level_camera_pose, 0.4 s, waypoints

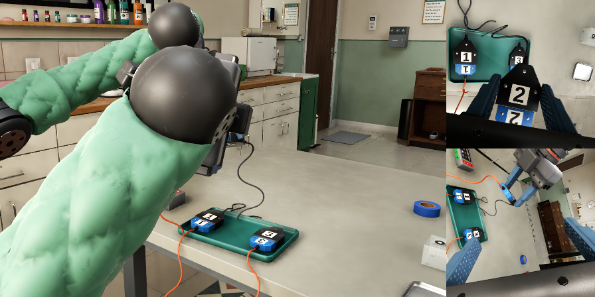R 1 106 546, 16 26 95, 21 -95 23, 110. L 11 172 743, 46 89 -2, 70 -37 -61, 52. Camera 378, 0 26 97, 100 -1 0
R500526386516526595521405523110 L503543436546589498570463439052

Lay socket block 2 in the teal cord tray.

L506567439528586542584499445042
